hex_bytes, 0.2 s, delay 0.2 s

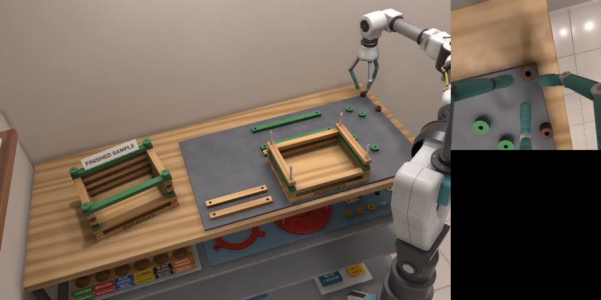R 477 1083 1541, 0 100 -1, 88 0 -48, 37, tips 0 -25 200, 21 13 200, -22 12 199. Base. Camera 1144, -7 66 74, 99 11 0

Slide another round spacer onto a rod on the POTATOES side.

800800800800800800CA3800800800800800800800800800800800800
